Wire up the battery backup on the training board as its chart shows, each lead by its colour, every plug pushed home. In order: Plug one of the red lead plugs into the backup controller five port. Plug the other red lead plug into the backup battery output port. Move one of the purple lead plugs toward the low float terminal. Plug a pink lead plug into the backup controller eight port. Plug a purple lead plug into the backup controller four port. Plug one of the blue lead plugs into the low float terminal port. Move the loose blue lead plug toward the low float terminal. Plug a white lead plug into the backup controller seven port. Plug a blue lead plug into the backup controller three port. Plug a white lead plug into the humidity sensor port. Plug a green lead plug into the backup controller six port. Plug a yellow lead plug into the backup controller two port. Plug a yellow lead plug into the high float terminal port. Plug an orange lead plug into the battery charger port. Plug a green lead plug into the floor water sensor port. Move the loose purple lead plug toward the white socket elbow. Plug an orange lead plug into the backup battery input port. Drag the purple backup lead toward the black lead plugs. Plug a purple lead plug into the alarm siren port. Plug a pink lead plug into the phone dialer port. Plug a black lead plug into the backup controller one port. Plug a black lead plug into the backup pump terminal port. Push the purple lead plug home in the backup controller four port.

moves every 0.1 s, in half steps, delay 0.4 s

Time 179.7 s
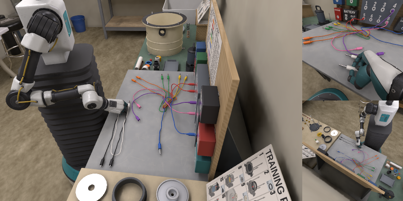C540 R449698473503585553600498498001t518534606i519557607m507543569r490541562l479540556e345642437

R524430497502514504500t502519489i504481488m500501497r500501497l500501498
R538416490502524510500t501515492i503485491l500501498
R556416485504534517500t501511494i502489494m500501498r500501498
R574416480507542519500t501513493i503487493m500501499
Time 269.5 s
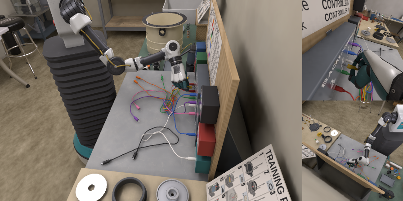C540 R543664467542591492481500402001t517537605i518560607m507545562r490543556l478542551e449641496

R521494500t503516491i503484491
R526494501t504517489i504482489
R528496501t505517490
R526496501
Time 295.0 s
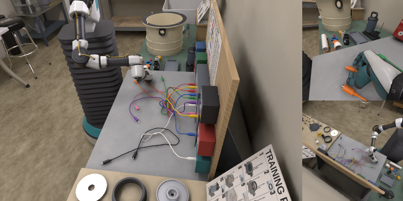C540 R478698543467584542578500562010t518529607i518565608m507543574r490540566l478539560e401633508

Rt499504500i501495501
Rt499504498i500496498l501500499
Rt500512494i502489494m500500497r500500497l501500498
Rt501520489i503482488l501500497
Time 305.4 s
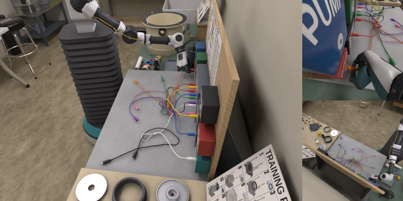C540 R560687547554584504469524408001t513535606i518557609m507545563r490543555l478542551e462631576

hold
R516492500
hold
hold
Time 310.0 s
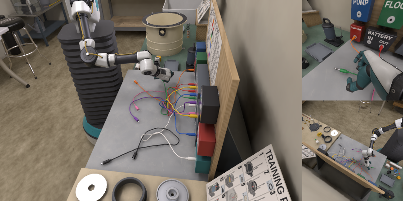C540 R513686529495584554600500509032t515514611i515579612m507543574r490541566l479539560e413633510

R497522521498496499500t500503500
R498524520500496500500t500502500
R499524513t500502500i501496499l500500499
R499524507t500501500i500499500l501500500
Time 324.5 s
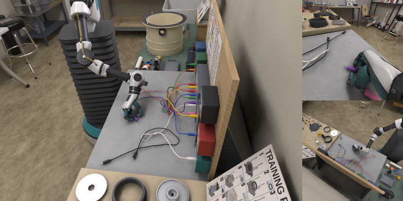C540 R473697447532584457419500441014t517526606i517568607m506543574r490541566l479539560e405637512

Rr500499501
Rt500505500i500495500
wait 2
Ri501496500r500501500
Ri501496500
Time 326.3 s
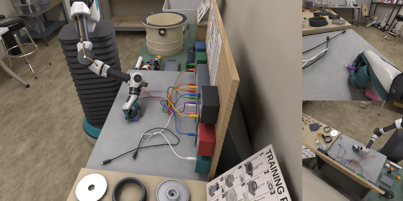C540 R472698447532584456419500441000t518535605i519557607m506543571r490540564l479539557e406638514

R502488504500496500500
R503462508500492500500m500500497r500501497l500501498
R511432518499480504500t502517490i504483489
R522416538499460507500t502514492i503486491m500501498
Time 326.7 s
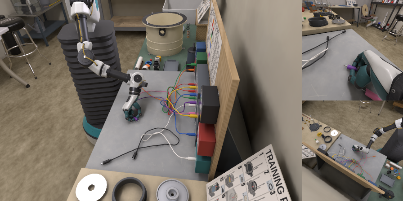C540 R472698447532584456419500441000t518535605i519557607m506543567r490540560l479540554e406638514

R532418557499444513500t502516491i503484490r500501499l500501499
R542426574498436514500t502518490i504483489m500501499
R548438585500436516500t503519489i504482488m500501499r499501499
R551448593500436516500r499501499
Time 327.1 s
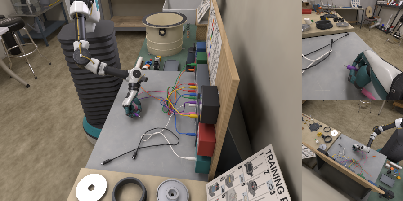C540 R474689449535585459426498433000t518535605i518557607m506543564r490541557l479541552e402634509

R552458599498436517500
R552466602498436517500r500501499
R549472605500438516500
R545478603500440516500
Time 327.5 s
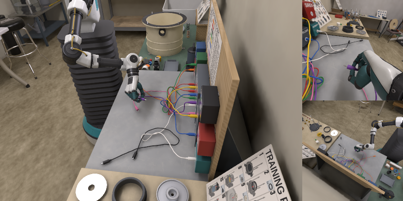C540 R483676465540588475462492408001t518535606i518557607m506545563r490542556l478541551e394621499

R541484602500440516500t502517490i504483489
R538486602501436514500t502513493i503486492l500501500
R530490599501436511500t501509495i502490495m500500499r500501499l500501499
R523496598502434510500
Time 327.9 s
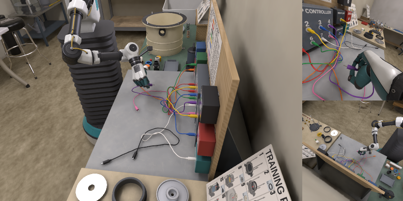C540 R492670486537592492506489401001t518535606i518557607m506545562r490543556l478541551e394621499

R515502595503434508500t501512494i502488493
R506508590505434507500t502514493i503487492m500500501r500500501l500499501
R499516589509432505500t502516491i503485490
R492520588511434502500t503518490i504483489
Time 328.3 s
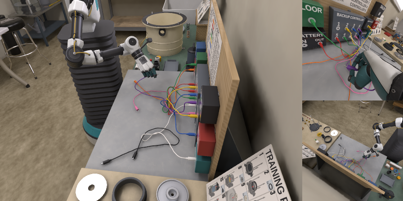C540 R498668507528596506549491413001t518535606i518557608m506545562r490543555l478542550e394629505

R486526586513434501500t503519489i504482488l501500500
R480530581514438499500
R478532574516440500500
R477534562516446500500
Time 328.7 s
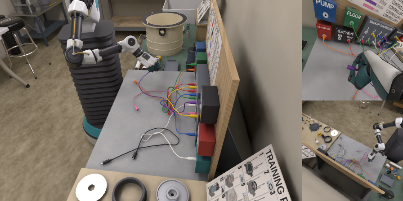C540 R499670526518596521583497445001t517535605i519557607m506545563r490543556l478542551e392630506

R479536551516452500500
R477536544516458500500
R478536537514460502500
R479538533513462503500
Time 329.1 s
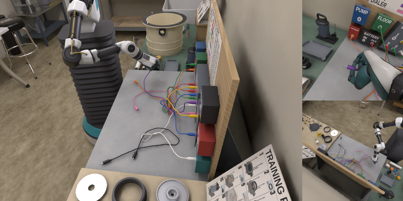C540 R494676542506594535599500485001t518535605i519557607m506545563r490543556l478542551e390629505

R481542531513464503500
R478550531514468505500
R481552528513474503500
R487548521509486502500
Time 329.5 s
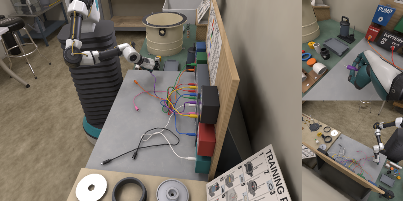C540 R489683551494590544599500515001t518535605i519557607m506545563r490543556l478542551e390631506

R492536512504494501500
Rt503518490i504483489
R499504502t502513493i503487492m500500499r500500499
Rt501509496i502491495l500501499
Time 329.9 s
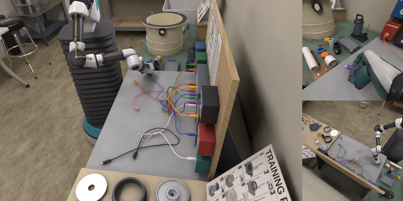C540 R485694557482585549594500535001t518535605i519557607m506545563r490543556l478542551e393637512

Rt501508496i502492496
Rt501509496i502491496
Rm500500501l500499501
R502496501
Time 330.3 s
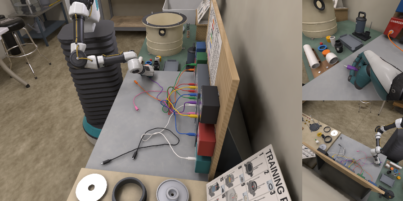C540 R484697557481584550593500536001t518535606i518557607m506545562r490543556l478542551e393640516

hold
R502498501
hold
hold
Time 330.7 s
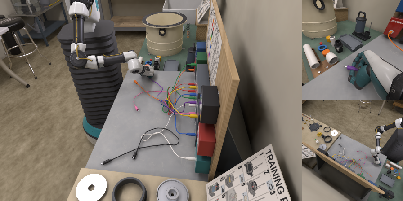C540 R484697557481584550593500536002t517535606i519558608m506545562r490543555l478542550e393640516

hold
Rt501508497i501491496r500500501
Rt499498503i499502501m500499504r500498503l501500502
R502496501t498485507i498517505m500500507r500499505l501498506
Rt498478506i496524505m500499510r500498509
Rt497478504i496521503m500499508
Rt497482501i497515501l500500502
Rt496486500i498511500l500500502
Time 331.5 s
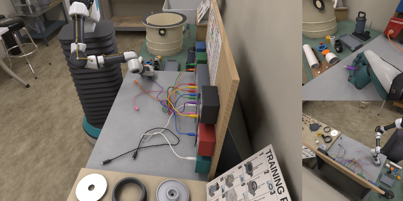C540 R484697557481584550593500536002t517534607i519558609m506545564r490543556l478541551e393640516

R497506500t496489500i498509501r500500501
Rt495492500l500500502
Rt495495501l501500501
R497504500t496497501
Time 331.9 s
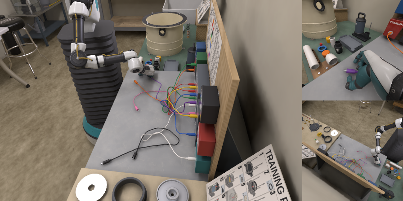C540 R485696557481584550593499536032t517514611i516580612m506543574r490541565l478540557e394640516

R497502500t496499501i498503501
R497490500i499501501
R498468499499496502500t497500501i499500501
R497446492499488502500t500503500i501497500
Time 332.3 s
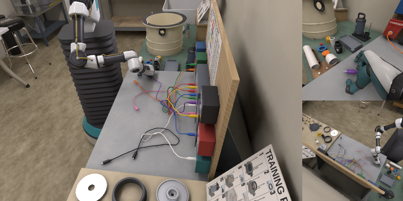C540 R485696557481584550593499536042t515506611i515585613m506543574r490541566l478539559e394640515

R489434477496470505500t502505500i501496499
R483440459496454507500t503504500i501496500
R486446440499446510500i500498500
R489452424503446508500i500499500
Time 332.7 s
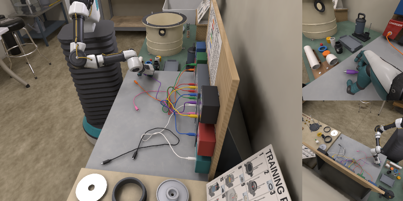C540 R484693557480585550593500537044t512506612i514587614m506543574r490541566l479540559e394638513

R489454410506448502500
R486468410505454497500
R480508426504462493500
R478544452502474494500
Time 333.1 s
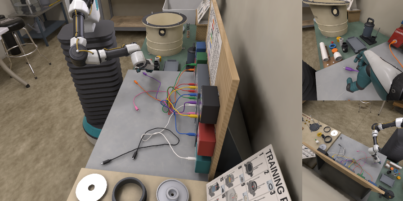C540 R481682548464584540580505560037t515511613i515583614m506543574r490541566l479540559e402625502

R482552479503486497500
R490540496
R495518503
R497504503
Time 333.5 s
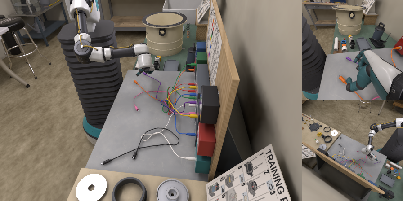C540 R478677530455584529557502582036t515511613i515582613m506543574r490541566l479540559e411621499

hold
hold
R493500505500498500500t501508494i502491494
R486504509t502512494i502488494
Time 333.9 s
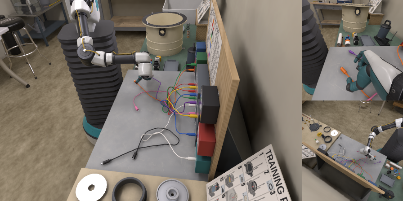C540 R476686528454584528551500586036t515511613i515582613m506543574r490541566l479540559e412626504

R481508513i502490496
R481510513t500502498i500498498
R481514513t500507497i501493497m500500498r500500498l500500499
R481518513498498499500t500501500i500499500m500501500r500499500l500499501
R481522513
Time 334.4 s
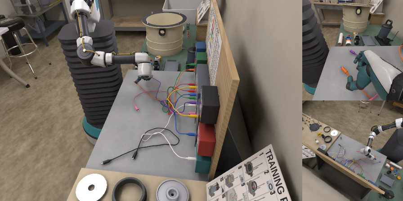C540 R474687528454584527551500586025t516518608i516574609m506543574r490541566l479540559e411626503

R482522511t501502500i501496500m500500499r499500500l500499500
R488524508t501510497i502489496m500500497r500500497l500500498
R496524505t501500500i499501500m500500501r500501500l500501500
R500522503t500497501i499506502m500500502r500500501
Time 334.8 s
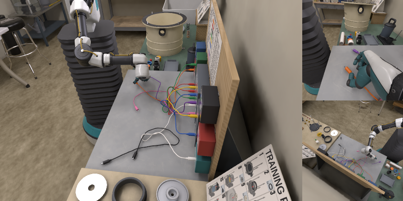C540 R470690530454584527550500586015t516525605i517568606m506543573r490540565l479539559e408627503

R502516501m500500502
R500508503
R499504502499500502500
Rt499499501
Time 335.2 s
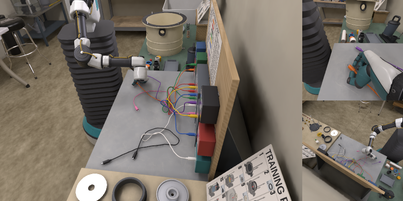C540 R468696532454585527550500587008t517530605i518562605m506544572r490540564l479539558e406630505

R499502502t498498501i499501501
Rt499504501i500496501
hold
Rt500504500i500496500
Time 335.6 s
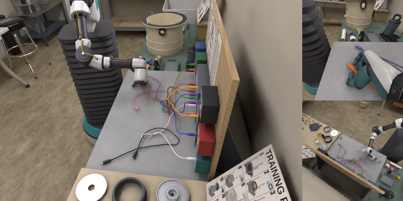C540 R468698532454585526550500587016t518525606i518569607m506544574r490540566l479539560e407632507

Rt499503500i500495500
hold
Rt499502500i500496501
Rt499497500i500496501
Rt499497500i500496500
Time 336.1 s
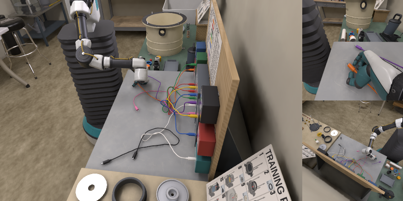C540 R468698532454585526550500587011t518528606i518566607m506544574r490540566l479539560e407632507

Ri500495500
Ri500495500
hold
Rt499502500i500498499
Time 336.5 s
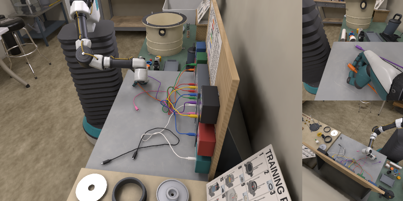C540 R468698532454585526550500587008t518530606i518561608m506544574r490540566l479539560e407632507

Rt501511496i502492495m500500498r500500498l500500498
Rt501518493i503486491m500500497r500500497
Rt501518492i503485490m500500497l501500497
Rt502518491i503481488m500500497r500500497
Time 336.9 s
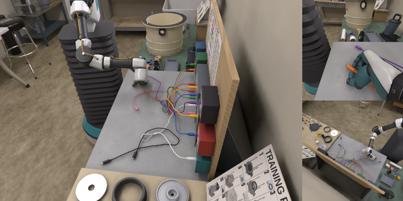C540 R468698532454585526550500587007t518528606i519557607m506544574r490540566l479539560e407632507

Rt502518491i504481488m500500497r500500497l501501498
Rt502518490i504480487m500500497r500500497l501501498
Rm500500497r500500497l500500498
Rm500500497r500501497l500500498
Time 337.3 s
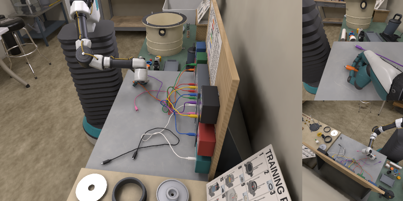C540 R468698532454585526550500587002t518533605i519556607m506544571r490540563l478540557e407632507

hold
R504482498500500500500m500500497r500501498l500501498
R518442492
R532402488497502500500t502516490i504481487m500501498r500501498l500501498
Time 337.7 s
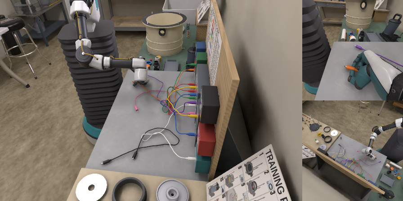C540 R468698531454585526550500587001t517534605i519556608m506544568r490540560l479540555e407632507

R542378486496508502500t502512493i503485491m500501498l500501498
R547374488495516503500t501508495i502488493r500501498
R558376492493522508500t502510494i503486492r500501499
R571390498491530513500t501509495i500487492r499502499
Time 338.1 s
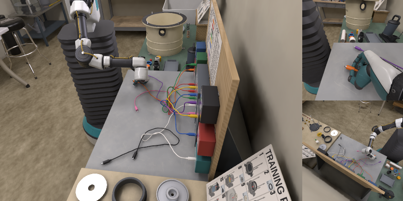C540 R470693531454585527550500587001t517534606i518556608m506544564r490541558l478541552e407629505

R582416503487540518500t502510494i499486491
R590450504484550521500t502508495i502488493
R592482504486558519500
R590504504485562517500t502510494i503487492
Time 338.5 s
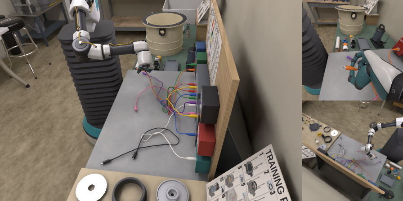C540 R480669528454585527558505582002t517534606i522556609m506545562r490542556l478542550e412613495

R583518506485566514500t501512493i503485490
R574518507488566511500t502514492i504483489
R567514508489568506500t502516490i504481487
R560504507492568503500t502518489i504480485
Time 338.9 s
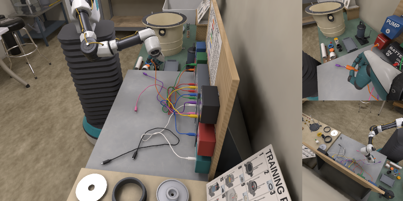C540 R497657528454582535579521557002t518534606i518556609m507545562r490543555l478542550e422619501

R552498508490566502500
R546494506492566501500
R543490506493568499500
R537490506494566498500
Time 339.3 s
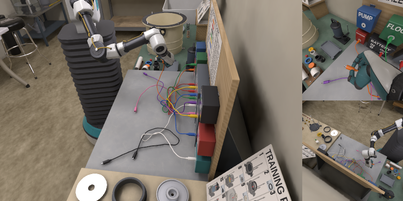C540 R514660530466581547594531514001t518534606i518556609m507545562r489544555l478542550e428628510

R534488506494568498500
R529488504494568498500
R526488504493570496500
R521492503494570495500
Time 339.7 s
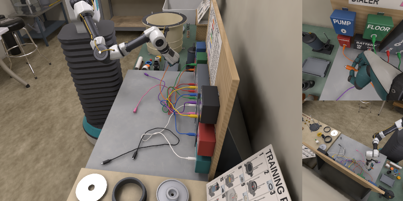C540 R525660531489584554589532469001t518534606i519556609m507545562r489544555l478542550e430634517

R519498503497570495500
R518508497497570495500
R518522495498570493500
R522544490498570493500
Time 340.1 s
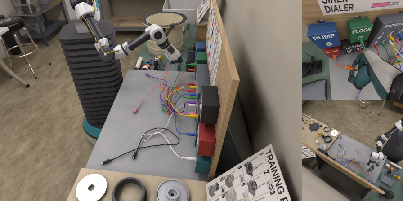C540 R533658531516585550565528430001t518534606i519556609m507545562r489544555l478542550e434641530

R527568484499568492500
R534590482499556492500
R540604482500538494500
R537596485500520497500
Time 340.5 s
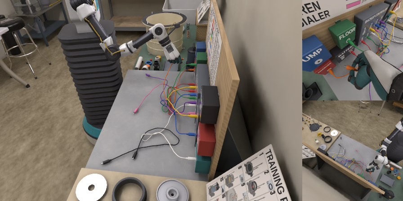C540 R538659530541584534525525406001t517534606i519556609m507545562r489544555l478542550e439646546

R528576490
R515546495
R506520500
Rt502516490i504481487
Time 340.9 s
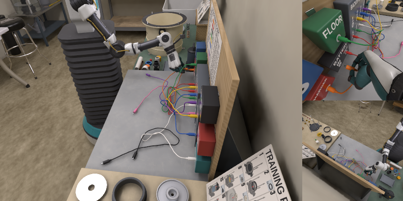C540 R546676526555582515489525404001t517534606i519556609m507545562r489544555l478542550e444645557

Rt502512493i503485490
Rt501507496i502489493m500501499
hold
Rm500500501
